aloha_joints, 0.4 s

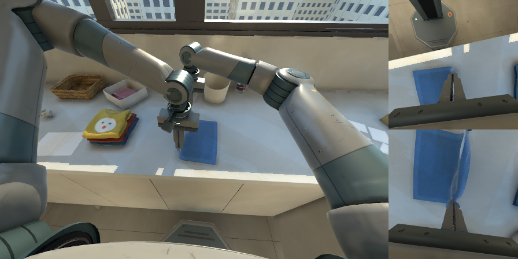R joints 90 3 -83 71 89 -92 70, 659 91 96, 0 7 -100, 2 100 7, 3. L joints 117 24 -115 129 102 -69 96, 436 100 89, 0 8 -100, 2 100 8, 5. Torso joints 668. Base. Head 6 48. Camera 135 10 522, 67 7 -74, 10 -99 0
[2.050, 0.421, -2.014, 2.256, 1.787, -1.206, 1.667, 0.04, 1.576, 0.050, -1.454, 1.246, 1.559, -1.611, 1.219, 0.02, 0.668, 0.000, 0.000, 0.000, 0.100, 0.829]

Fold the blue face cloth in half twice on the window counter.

[2.067, 0.221, -2.001, 2.148, 1.878, -1.268, 1.717, 0.04, 1.550, 0.228, -1.416, 1.416, 1.593, -1.527, 1.210, 0.03, 0.668, 0.000, 0.000, 0.000, 0.100, 0.829]
